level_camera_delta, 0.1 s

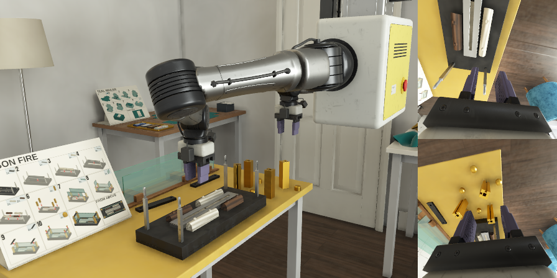R 305 332 1518, 0 100 0, 80 0 -60, 50. L -44 362 1075, 0 100 1, 79 1 -61, 36. Base. Camera 1369, -1 23 97, 100 3 0

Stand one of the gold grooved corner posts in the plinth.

R470530461500499500500 L494445475500500500500 B500500500
